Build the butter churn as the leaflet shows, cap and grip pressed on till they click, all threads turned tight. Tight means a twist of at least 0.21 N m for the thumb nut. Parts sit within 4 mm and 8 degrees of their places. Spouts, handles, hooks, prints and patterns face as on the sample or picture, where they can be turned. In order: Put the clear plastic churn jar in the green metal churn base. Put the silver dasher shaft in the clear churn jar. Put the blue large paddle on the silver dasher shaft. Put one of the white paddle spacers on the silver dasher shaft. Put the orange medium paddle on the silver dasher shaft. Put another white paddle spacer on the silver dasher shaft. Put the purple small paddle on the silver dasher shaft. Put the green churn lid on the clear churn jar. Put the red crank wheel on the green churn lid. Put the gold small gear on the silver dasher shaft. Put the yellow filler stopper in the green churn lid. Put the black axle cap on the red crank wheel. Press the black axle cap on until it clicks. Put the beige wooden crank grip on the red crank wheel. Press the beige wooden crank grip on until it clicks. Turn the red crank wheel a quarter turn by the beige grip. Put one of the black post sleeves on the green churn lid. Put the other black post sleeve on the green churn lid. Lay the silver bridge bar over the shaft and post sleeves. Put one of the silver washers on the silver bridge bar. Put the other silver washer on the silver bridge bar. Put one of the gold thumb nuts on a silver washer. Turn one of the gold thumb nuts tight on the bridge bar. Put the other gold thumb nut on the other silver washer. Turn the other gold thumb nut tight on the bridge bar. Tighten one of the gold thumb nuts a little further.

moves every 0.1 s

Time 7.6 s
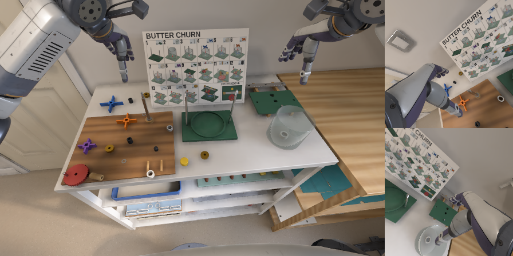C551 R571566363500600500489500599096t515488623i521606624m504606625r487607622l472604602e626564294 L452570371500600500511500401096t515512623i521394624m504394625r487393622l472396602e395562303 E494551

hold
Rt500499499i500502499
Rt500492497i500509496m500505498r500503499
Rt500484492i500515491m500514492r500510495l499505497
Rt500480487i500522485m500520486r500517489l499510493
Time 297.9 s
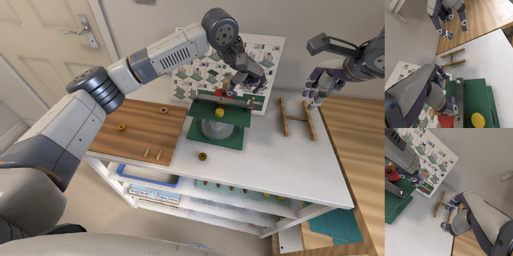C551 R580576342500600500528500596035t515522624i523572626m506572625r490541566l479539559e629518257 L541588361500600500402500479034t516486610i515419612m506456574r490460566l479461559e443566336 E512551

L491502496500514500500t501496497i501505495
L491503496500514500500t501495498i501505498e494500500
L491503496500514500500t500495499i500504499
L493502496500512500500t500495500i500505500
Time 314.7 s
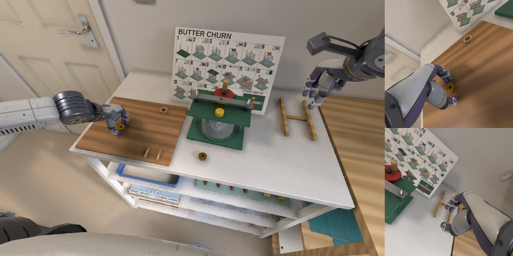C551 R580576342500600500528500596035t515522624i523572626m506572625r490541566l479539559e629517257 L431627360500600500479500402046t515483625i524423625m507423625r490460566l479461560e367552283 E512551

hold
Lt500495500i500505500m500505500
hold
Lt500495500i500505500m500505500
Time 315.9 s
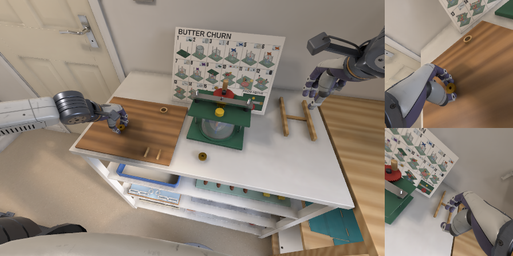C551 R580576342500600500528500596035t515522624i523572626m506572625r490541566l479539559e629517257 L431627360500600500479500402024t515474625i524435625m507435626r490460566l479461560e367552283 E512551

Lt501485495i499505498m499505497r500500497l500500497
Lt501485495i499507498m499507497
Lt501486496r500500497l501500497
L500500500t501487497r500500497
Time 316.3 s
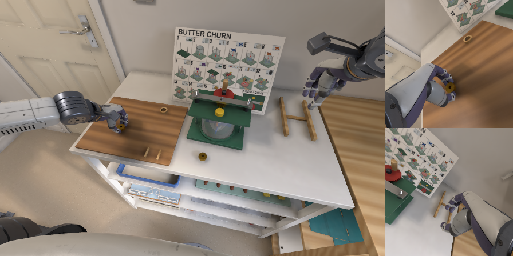C551 R580576342500600500528500596035t515522624i523572626m506572625r490541566l479539559e629517257 L431627360500600500479500402022t515472624i524435625m506435625r490460562l479461556e367552283 E512551

Ll501499498
Lr500500497l500500498
hold
L500497500r500499497l500500498
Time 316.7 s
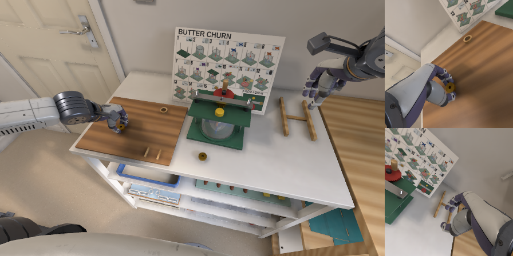C551 R580576342500600500528500596035t515522624i523572626m506572625r490541566l479539559e629517257 L431627360500600500479500402022t515472624i524435625m506435625r490460559l479461554e367552283 E512551

L500492500
L507483501501497500500
L517475502501492500500r499499498l500499499
L531468503500487500500
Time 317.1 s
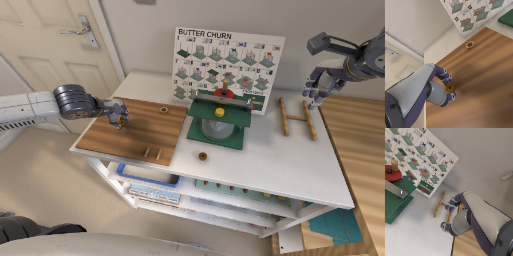C551 R580575342500600500528500596035t515522624i523572626m506572625r490541566l479539559e629517257 L435620361500600500486500401022t515472624i524435625m506435625r490459557l479460552e368551284 E512551

L542464504499483500500
L550462505500480501500t500487497r500499499l500499499
L553462505500478501500
L554462504500477500500
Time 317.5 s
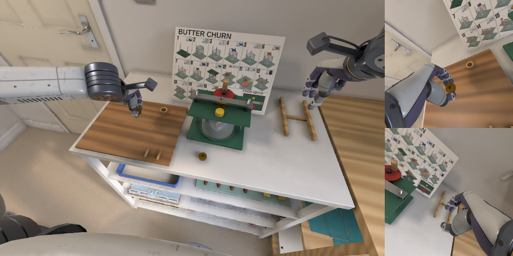C551 R580576342500600500528500596035t515522624i523572626m506572625r490541566l479539559e629517257 L451607362500600500510500400022t515472624i524436625m506435625r490458556l478459551e379543302 E512551

L554464504500477500500
L554465505500477500500
L556466505500476500500
L557467505500476500500e572475536
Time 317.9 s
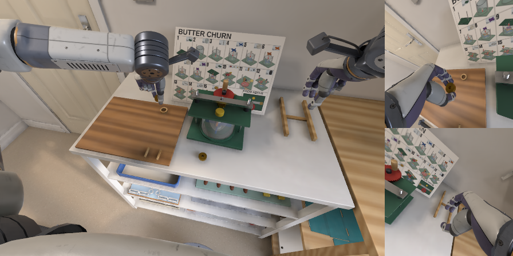C551 R580576342500600500528500596035t515522624i523572626m506572625r490541566l479539559e629517257 L473593364500600500541500409022t515472624i524436625m506435625r490458556l478459551e402533322 E512551

L558469505499476500500e575475528
L557473505499476500500e577468517
L555478504500477500500e578464507
L547485503501480500500e568466498
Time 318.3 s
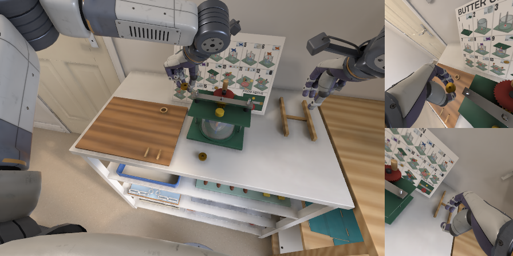C551 R580576342500600500528500596035t515522624i523572626m506572625r490541566l479539559e629517257 L495583366500600499568500427022t515472624i524436625m506435625r490458556l478459551e432521330 E512551

L534495502501486500500e550481497
L520502502500491500500e530495499
Le512500500
hold
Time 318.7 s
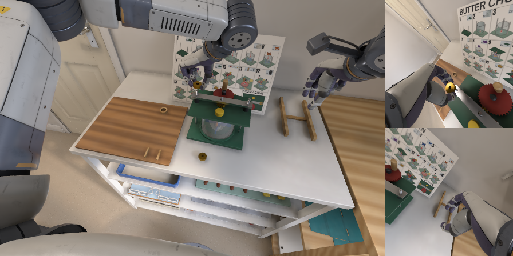C551 R580576342500600500528500596035t515522624i523572626m506572625r490541566l479539559e629517257 L505582367500600500578500438022t515472624i524436625m506435625r490458556l478459551e447516329 E512551

hold
hold
L501504499
L501509499
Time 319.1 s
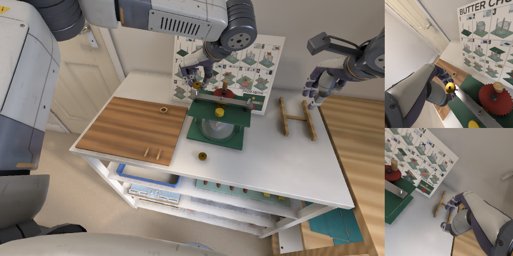C551 R580575342500600500528500596035t515522624i523572626m506572625r490541566l479539559e629517257 L505583367500600500578500437022t515472624i524436625m506435625r490458556l478459551e446516329 E512551

L501511500
L500509500
hold
hold
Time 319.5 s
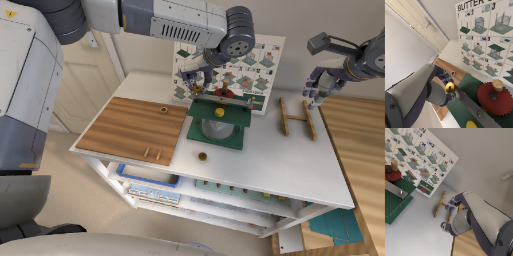C551 R580575342500600500528500596035t515522624i523572626m506572625r490541566l479539559e629517257 L505586366500600500578500437022t514472624i524436625m506435625r490458556l478459551e447518330 E512551

hold
hold
L500505500
L500509500
hold
